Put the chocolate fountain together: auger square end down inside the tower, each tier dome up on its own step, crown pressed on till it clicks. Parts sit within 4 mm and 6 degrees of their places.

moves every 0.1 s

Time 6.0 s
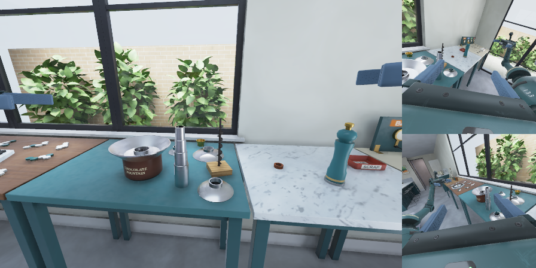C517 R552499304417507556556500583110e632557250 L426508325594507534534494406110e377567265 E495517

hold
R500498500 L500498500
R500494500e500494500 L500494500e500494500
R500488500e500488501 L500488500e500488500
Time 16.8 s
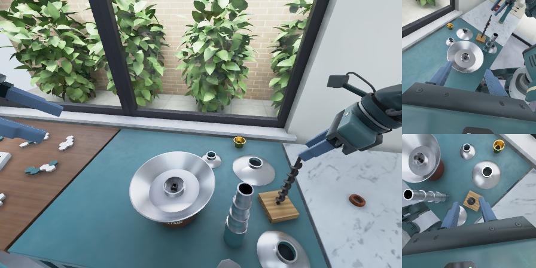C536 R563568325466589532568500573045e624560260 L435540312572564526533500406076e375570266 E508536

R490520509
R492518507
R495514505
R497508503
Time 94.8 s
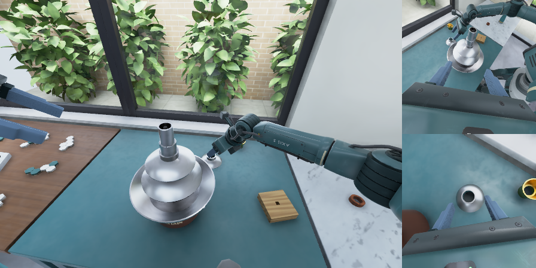C536 R515613376464583542576500565070e583558296 L435540312572564526533500406076e375570266 E508536

R491511509
R488517511500500499500
R489518512
R491516509
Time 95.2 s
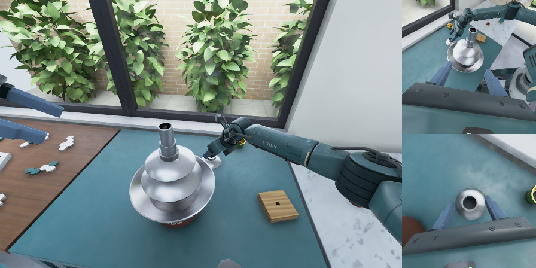C536 R510619380465584542576500565070e575562298 L435540312572564526533500406076e375570266 E508536

R494513507
R497507504
hold
R500500500
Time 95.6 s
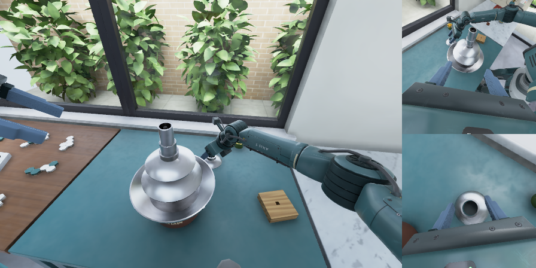C536 R508623382465584542576500565070e570563298 L435540312572564526533500406076e375570266 E508536

R500500500500500500460
R500500500500500500460
R500500500500500500460
R500500500500500500460
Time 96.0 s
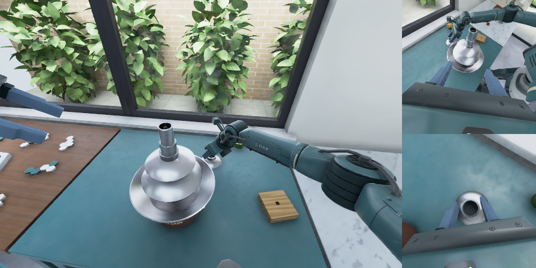C536 R508623382465584542576500565050e570563298 L435540312572564526533500406076e375570266 E508536

R500500500500500500460
R500500500500500500460
R500500500500500500490
R500500500500500500490
R500500500500500500490
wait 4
R499490500
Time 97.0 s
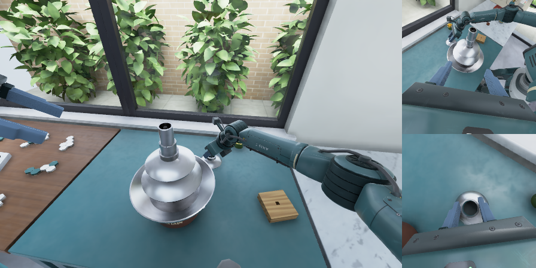C536 R508623382465584542576500565041e570563298 L435540312572564526533500406076e375570266 E508536

R499477498500499500500
R497462495500498500500
R494454490500497500500
R490449486500494500500
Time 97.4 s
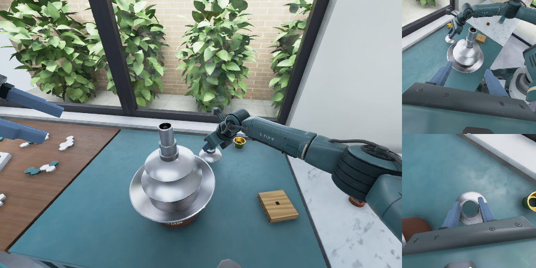C536 R507609380464584541575499566041e574557299 L435540312572564526533500406076e375570266 E508536

R489449483500492500500
R488450480500491500500
R488451479499492500500
R487450479499493500500
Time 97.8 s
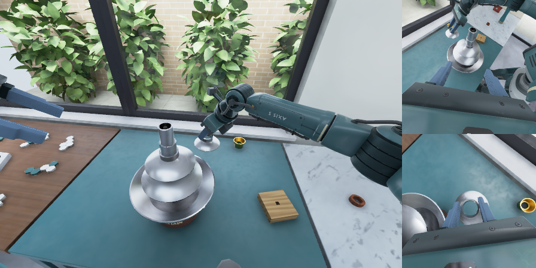C536 R502588372460584537566499575041e579547299 L435540312572564526533500406076e375570266 E508536

R487450480500494500500
R487451479500494500500
R487451479500494500500
R487451479500493501500
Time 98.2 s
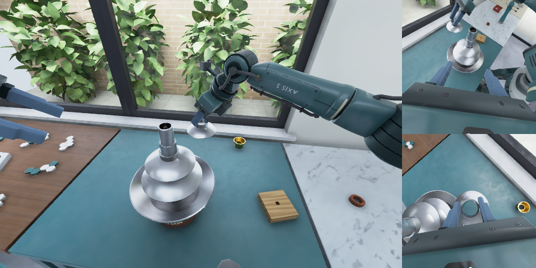C536 R497567363457584533560499580041e579536299 L435540312572564526533500406076e375570266 E508536

R487451478500493501500
R486453476500492500500
R483455473500491500500
R480461468500492500500
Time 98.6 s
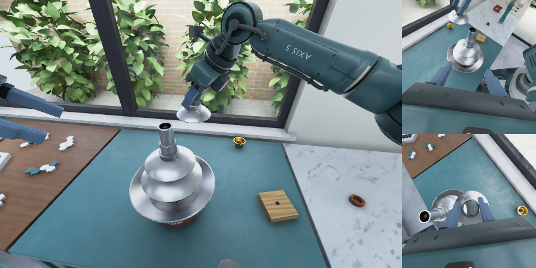C536 R491547353453584528550499587041e576527298 L435540312572564526533500406076e375570266 E508536

R478468464499494500500
R476482460499495500500
R476495458500495500500
R480507464500495500500
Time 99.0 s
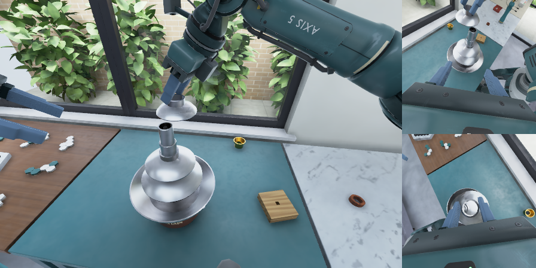C536 R481539337451584524543499590041e574521298 L435540312572564526533500406076e375570266 E508536

R485513474499496500500
R491517486499498500500
R496516494
R500510498
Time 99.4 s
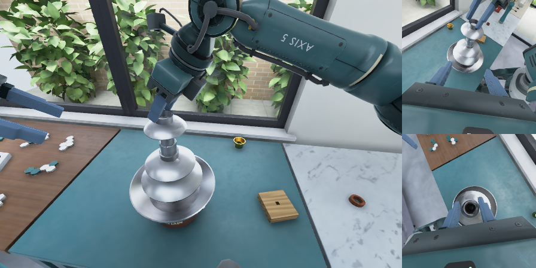C536 R477545329450584522540499592041e573523298 L435540312572564526533500406076e375570266 E508536

hold
R500500500
hold
hold
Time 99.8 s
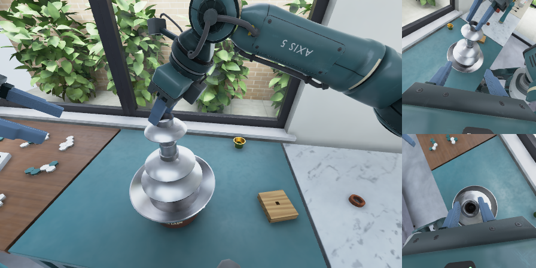C536 R477545329450584522540499592041e574524298 L435540312572564526533500406076e375570266 E508536

hold
R500504500
R499509500
R499514500
R500516500
